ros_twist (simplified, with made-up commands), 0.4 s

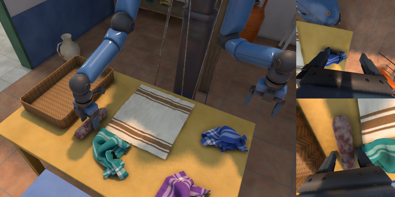R 596 -205 32, 0 0 -100, 7 100 0, 63. L 277 413 156, 0 0 -100, 0 100 0, 94. Base. Camera 1006 291 810, -61 -32 -72, -48 88 2

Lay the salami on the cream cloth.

right_twist: {linear: {x: 0.000, y: 0.003, z: -0.024}, angular: {x: 0.00, y: 0.00, z: -0.02}}
right_gripper: {position: 0.063}
left_twist: {linear: {x: 0.000, y: 0.000, z: 0.000}, angular: {x: 0.00, y: 0.00, z: 0.00}}
left_gripper: {position: 0.094}
cmd_vel: {linear: {x: 0.000, y: 0.000}, angular: {z: 0.000}}
